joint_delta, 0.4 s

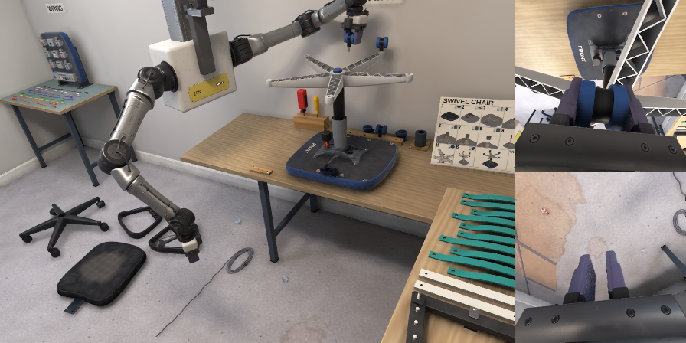R joints 55 55 -105 78 76 -45 -40, 435 -435 630, -1 0 -100, -94 33 1, 18. L joints 111 79 -87 88 100 -115 100, 426 561 1183, -5 -9 -99, 100 -5 -4, 46. Torso joints 326. Base. Camera 1513 -859 1640, -69 50 -52, 65 75 -14

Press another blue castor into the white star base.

R503503500506498497502500 L624412410552569507577490 T497 B500500500
